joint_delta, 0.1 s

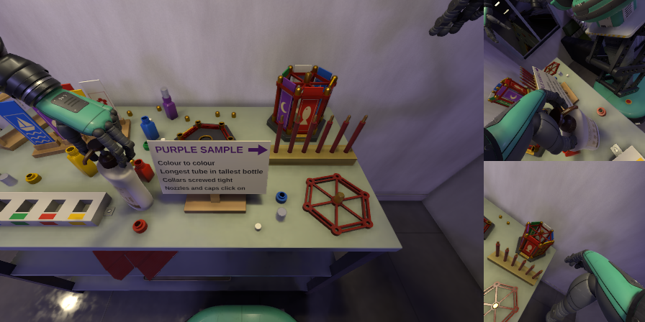R joints 120 76 -76 107 86 -91 31, 482 -341 1174, 0 1 -100, 100 -1 0, 96, tips 15 -12 123, 21 106 124, 4 106 125, -13 107 122, -28 104 102. L joints 76 75 -60 103 122 -88 -68, 418 276 975, -4 0 -100, 14 99 0, 53, tips 15 -12 124, 24 -81 125, 6 -80 125, -10 -41 62, -22 -40 56. Torso joints 227. Base. Head 0 40. Camera 147 0 1274, 66 0 -75, 0 -100 0

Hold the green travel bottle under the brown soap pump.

L504500503500502495504499t500499500i500500500m500499500r500500502l500500502 B500500500
